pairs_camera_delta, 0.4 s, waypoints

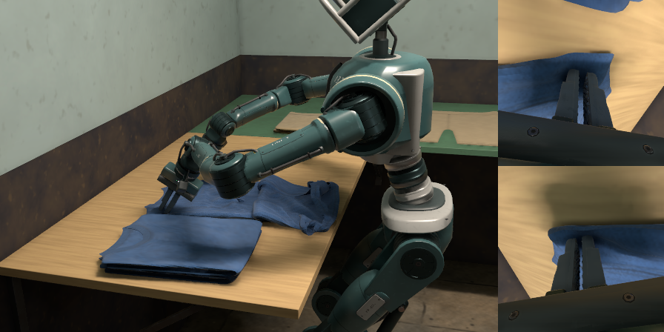R -184 41 1941, -51 79 35, 84 54 -1, 5. L -232 115 1729, -48 76 43, -84 -54 1, 7. Base. Camera 1489, -3 -94 -33

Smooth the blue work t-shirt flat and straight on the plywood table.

R: position x=-22 y=+1 z=+5 rotation rx=+0.0 ry=+0.0 rz=-0.1 grip=+2 | L: position x=-23 y=+1 z=+5 rotation rx=+0.0 ry=-0.1 rz=+0.0 grip=+1 | base forward=+0 left=+0 turn_left=+0.0
